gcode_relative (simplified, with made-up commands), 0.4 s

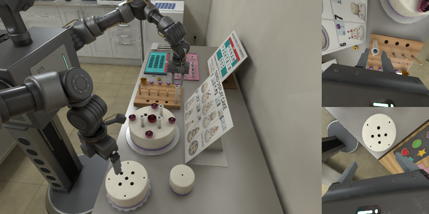R 432 -282 1044, 0 0 -100, 91 -42 0, 110. L 606 295 974, 0 0 -100, -100 0 0, 36. Base. Camera 670 -595 1579, -13 74 -66, 98 17 0

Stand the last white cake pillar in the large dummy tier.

T2 G91 G1 X-0.2 Y0.0 Z-14.0
